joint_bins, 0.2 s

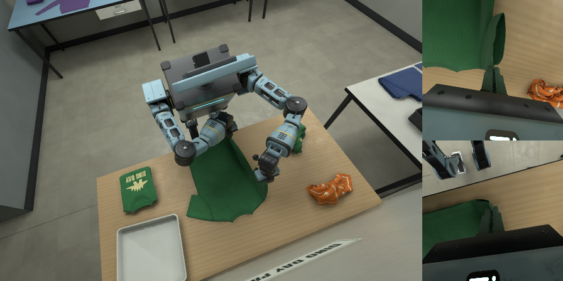R joints 116 -4 -104 121 -103 72 -53, 241 91 55, -1 14 -99, 0 99 14, 4. L joints 120 26 -96 83 -95 85 -124, 598 148 122, 12 6 -99, 0 100 6, 3. Torso joints 392. Base. Camera 821 -157 1131, -48 10 -87, 33 94 -7

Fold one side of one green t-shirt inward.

129 138 129 141 120 125 133 13 134 113 126 125 126 131 140 13 128 128 128 128
